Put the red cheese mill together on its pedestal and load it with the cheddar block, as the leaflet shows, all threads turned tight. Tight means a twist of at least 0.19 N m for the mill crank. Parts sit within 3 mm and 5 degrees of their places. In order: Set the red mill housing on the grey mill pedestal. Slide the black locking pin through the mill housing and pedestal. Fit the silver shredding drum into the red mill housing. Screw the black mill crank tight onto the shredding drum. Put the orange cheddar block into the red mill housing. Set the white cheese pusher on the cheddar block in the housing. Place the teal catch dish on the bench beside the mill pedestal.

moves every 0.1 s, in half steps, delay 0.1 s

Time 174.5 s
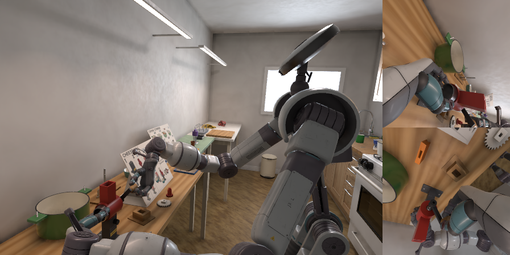C510 R445603477471502404525597494010t521538653i529567655m506569655e556605570 L421613443525497597579443478047t522479653i530411655m506412655e544608379

R504508507503500512500
R507514510505498526500
R510520507509496537500
R509520504510496543500
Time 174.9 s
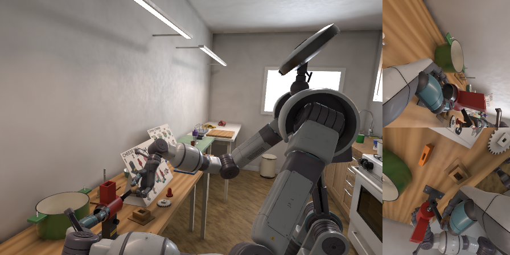C510 R446605478472501404509600499010t521538653i529567655m506569655e561608573 L421613443525497597579443478047t522479653i530411655m506412655e544608379

R510522499510496543500
R508522500510496543500
R508522500511496545500
R508522500509496545500
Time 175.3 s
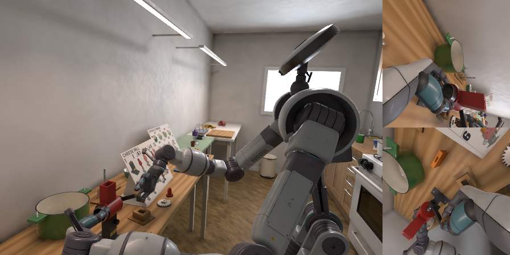C510 R448610478475501403477597507010t521538653i529567655m506569655e569614575 L421613443525497597579443478047t522479653i530411655m506412655e544608379

R510522499509496545500e542522515
R508522500510496541500
R506514500505498526500
hold
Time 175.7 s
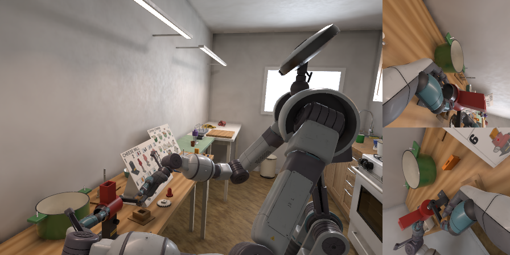C510 R450614477478501402452587512010t521538653i529567655m506569655e575617577 L421613443525497597579443478047t522479653i530411655m506412655e544608379

hold
hold
hold
hold
R498502492498504501500
